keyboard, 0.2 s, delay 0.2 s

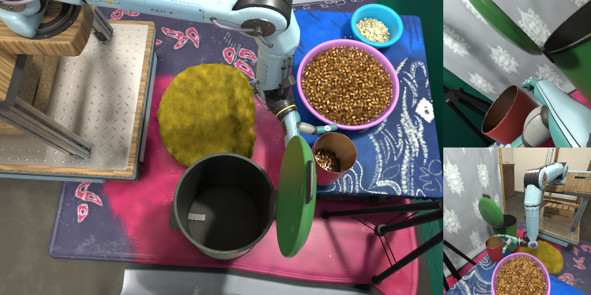R 261 894 296, 89 10 -44, -45 0 -90, 96, tips 15 -27 113, 21 121 113, 4 124 113, -13 125 110, -29 120 89. Camera 1235, -1 94 33, 100 1 0

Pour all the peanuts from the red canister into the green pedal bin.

> d3 f3 s2 thumb 0 -1 -1 index 0 -2 1 middle 0 -2 2 ring 0 -2 1 little 0 1 -1
